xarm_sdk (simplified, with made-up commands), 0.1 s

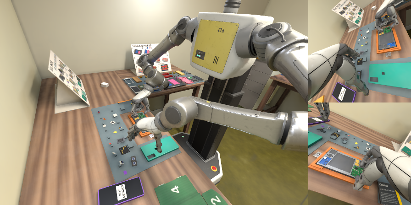R 452 -88 22, 1 25 -97, 100 -7 -1, 20, tips 15 25 122, 17 76 124, 7 47 79, -10 43 70. L 547 160 93, 0 0 -100, -50 87 0, 104, tips 9 10 133, 25 -112 135, 6 -113 135, -11 -113 131. Base. Camera 744 495 528, -45 -71 -54, -86 50 7
right.set_servo_cartesian([451.8, -88.2, 21.6, -179.4, -14.6, 85.7])
right.set_gripper_position(165)
right.move_thumb(15.5, 25.0, 122.4)
right.move_index(17.4, 76.2, 123.9)
right.move_middle(6.7, 46.6, 79.2)
right.move_ring(-10.4, 43.3, 70.0)
left.set_servo_cartesian([546.6, 160.3, 93.4, -179.8, 0.0, -149.9])
left.set_gripper_position(850)
left.move_thumb(8.8, 9.9, 133.1)
left.move_index(24.9, -112.5, 134.8)
left.move_middle(6.5, -112.6, 135.3)
left.move_ring(-11.4, -113.3, 131.3)
base.move(0.0, 0.0, 0.0)

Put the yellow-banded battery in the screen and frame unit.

right.set_servo_cartesian([452.0, -88.6, 24.4, -179.4, -14.6, 85.7])
right.set_gripper_position(168)
right.move_thumb(15.7, 25.7, 122.4)
right.move_index(17.4, 76.3, 123.8)
right.move_middle(6.7, 46.6, 79.9)
right.move_ring(-10.4, 43.3, 70.8)
left.set_servo_cartesian([546.5, 160.5, 93.4, -179.9, 0.0, -149.9])
base.move(-0.1, 0.1, 0.0)
